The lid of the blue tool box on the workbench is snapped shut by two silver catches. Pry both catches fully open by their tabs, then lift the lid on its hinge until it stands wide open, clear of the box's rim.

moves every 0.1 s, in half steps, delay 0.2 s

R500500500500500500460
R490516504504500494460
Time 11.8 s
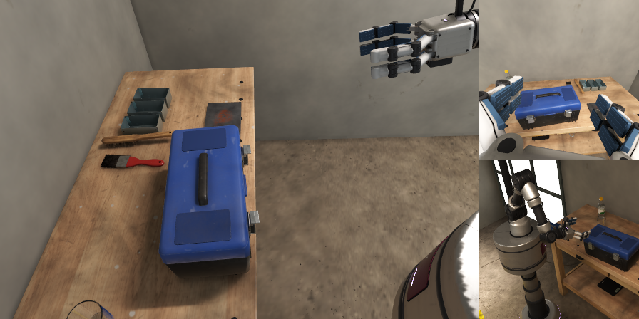C550 R554574378404526508515525596120e610487331

R472544510510498486460
R452572518518498478460
R440588524522498474460
R436596526524498470460
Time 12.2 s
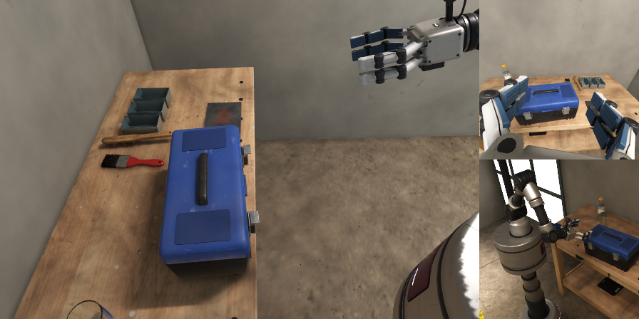C550 R548583381407534510516515598095e606489334

R436598524526496468460
R436600524526496466460
R434600526526496466460
R436600526526496466460
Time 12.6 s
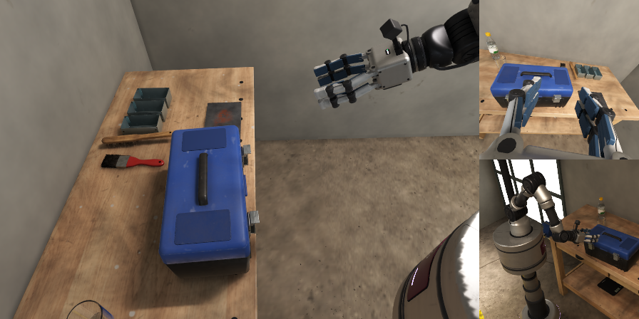C550 R535603386415551514514495599057e595495341

R438598526526496466460
R440596526524496464460
R440594526524496464466
R440592526524496464500
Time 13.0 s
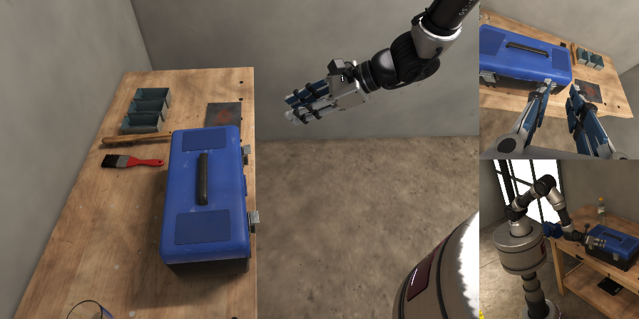C550 R525620390426564520508479597025e581503345

R442590526524496464500
R448580524522496468500
R456566520516496474500
R472542512510498482500
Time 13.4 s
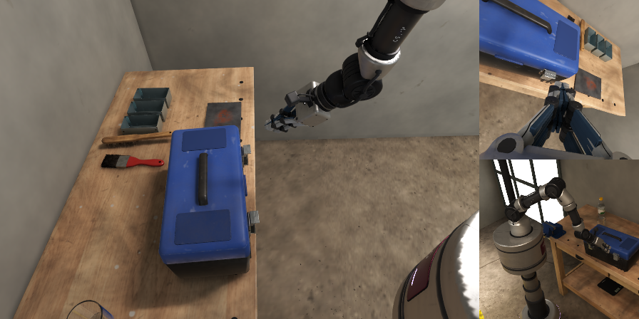C550 R513637395442576529498463593000e566514346

R488518506
R498502502502500498500
hold
hold
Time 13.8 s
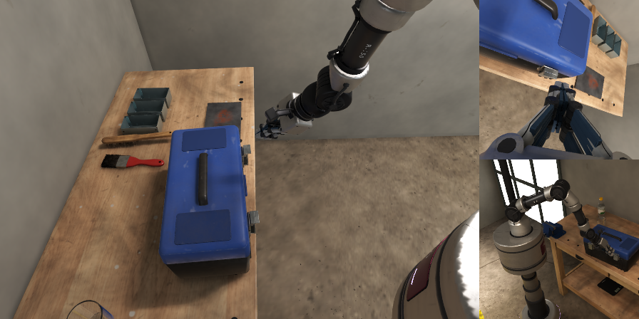C550 R510643397448579531494460591000e561518346

R470526498
R444550494
R442558492
R462542496
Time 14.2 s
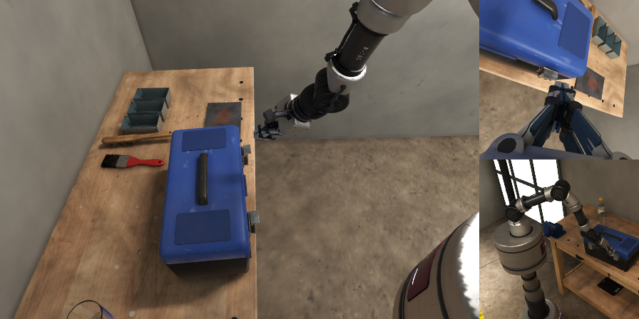C550 R503649396448579531494460591000e557522346

R486526498
R498518500
R508512500
R516512502
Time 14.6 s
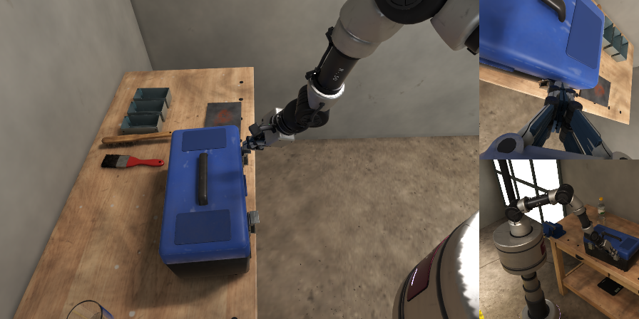C550 R500654396448579531494460591000e553529347

R526516504
R534524508
R534528508
R532530508
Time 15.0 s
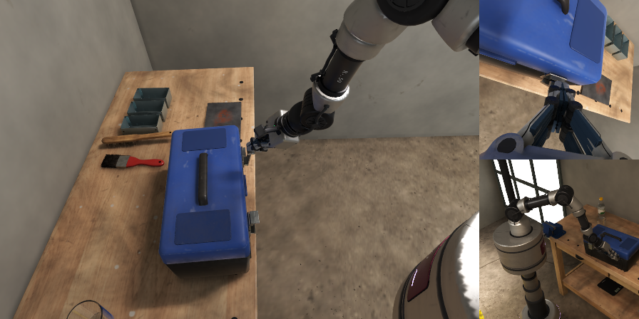C550 R505656396447579531494460591000e556530348

R528534504
R524538504
R516540504
R508540502
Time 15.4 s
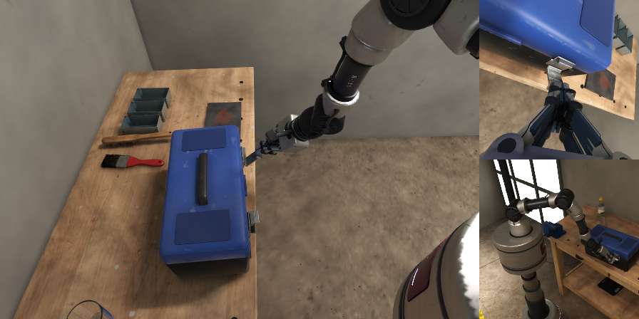C550 R511663397447579531494460591000e559534352

R504534500
R504520498
R504490488498502500500
R506464470494500500500
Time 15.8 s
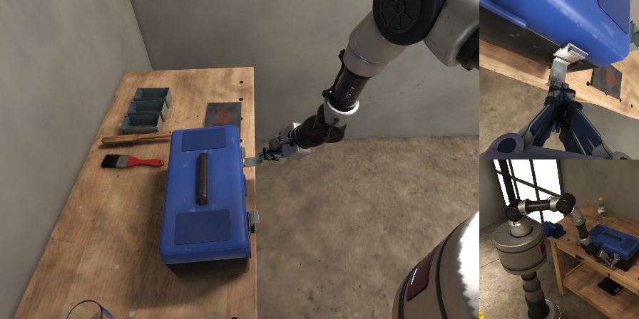C550 R512668397447579531494460591000e559540353

R504440442490500498500
R505434414486500498500
R503440394484500498500
R501452386482500500500
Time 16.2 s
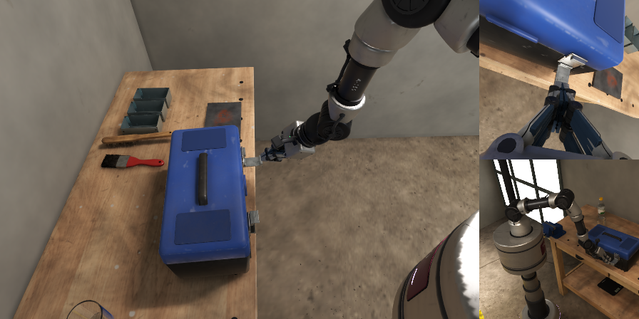C550 R513657385448581526494466594000e558528349

R499462382482500500500
R497468380482500500500
R497476376484498498500
R497482378484498498500
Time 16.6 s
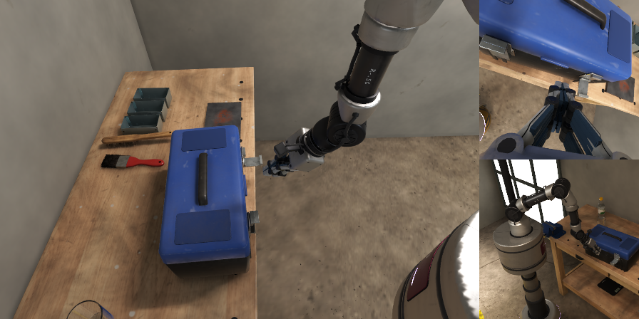C550 R513650365448584518494475597000e555515341

R497488394486498498500
R498494420488500500500
R496498456492500500500
R498502482
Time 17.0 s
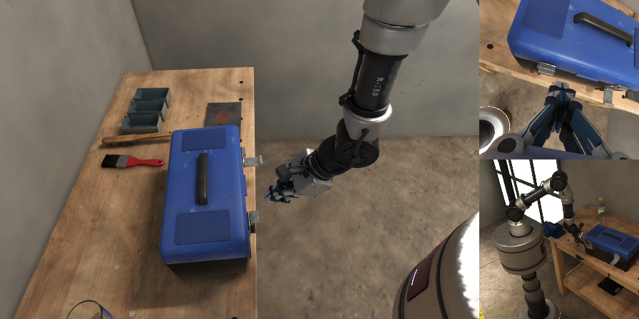C550 R513647344449586511494484599000e550510333

hold
hold
hold
R474510498
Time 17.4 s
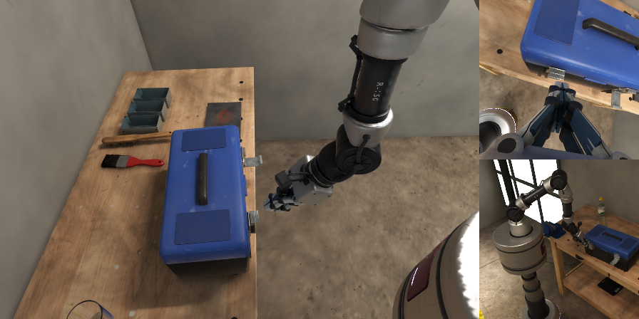C550 R513647342449586509494486599000e549510332

R448520496
R444530496
R462530496
R488526498
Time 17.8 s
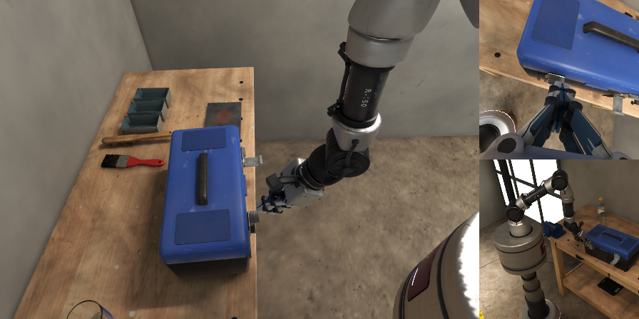C550 R504652341450586509494486599000e544514330

R500518500500500502500
R508512502
R516510502
R526516502
